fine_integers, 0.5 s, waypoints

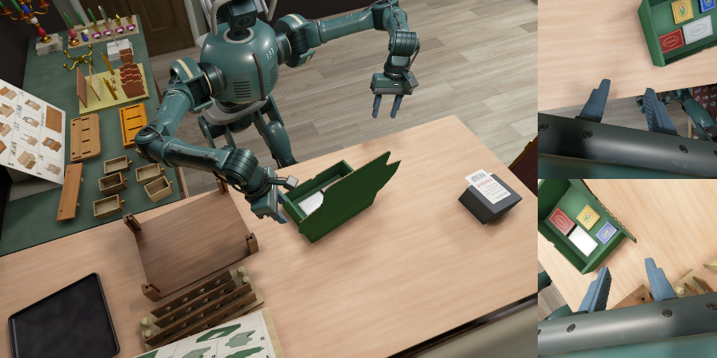R 598 -225 247, 21 34 -92, 82 -57 -2, 46. L 501 229 247, 18 -19 -97, -56 -83 6, 46. Base. Camera 939 -449 968, -50 28 -82, 55 83 -5
59837,-22522,24746,-25570,-13374,-5128,4631,50080,22861,24690,28616,-8647,3413,4560,0,0,0

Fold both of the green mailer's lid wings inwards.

63010,-18130,24811,-24819,-14287,-5579,4631,61727,18724,24861,24977,-14128,5701,4560,-10,-1,0
